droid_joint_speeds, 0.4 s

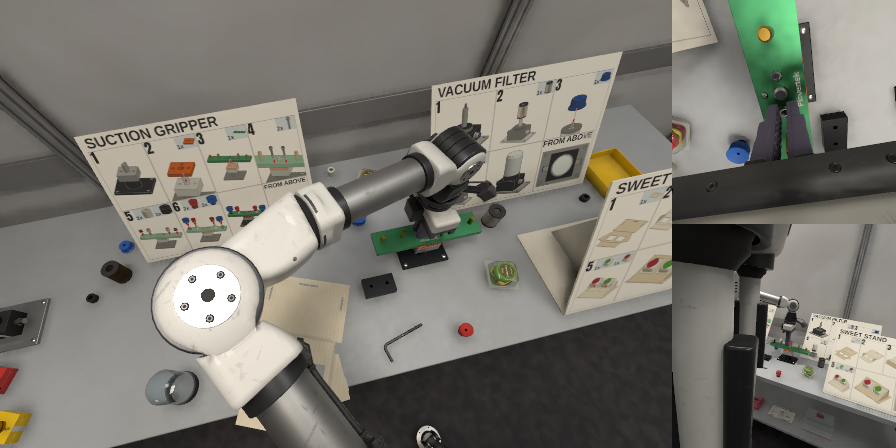R joints -12 108 94 109 75 81 -163, 586 -319 100, 1 0 -100, -93 38 0, 8. Torso joints 603. Base. Camera 445 -16 655, 41 -27 -87, -60 -80 -4

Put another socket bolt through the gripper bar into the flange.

[-0.01, -0.19, -0.13, 0.00, 0.14, 0.17, 2.14, 1.00, 0.002, 0.000, 0.000, 0.000]
